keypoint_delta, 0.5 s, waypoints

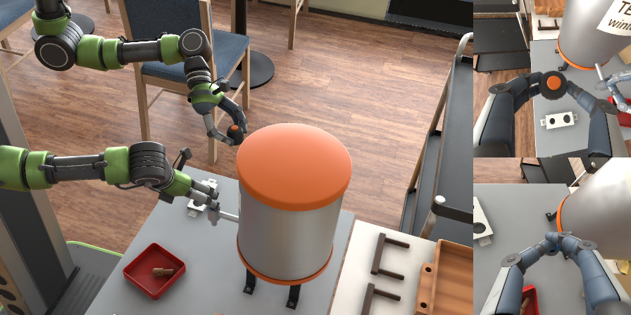R -56 904 785, 73 68 12, 61 -55 -58, 0, tips 0 -4 142, 12 -2 142, -12 15 148. L -2 833 941, 60 70 -39, -54 0 -84, 32, tips 0 26 145, 12 -21 145, -12 -24 145. Camera 1068, 0 70 72, 100 0 0

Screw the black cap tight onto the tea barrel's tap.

R501495498489509509507494492t500487503i500517503m500509498 L501500500508500511492500487t500468487i500522492m500528488
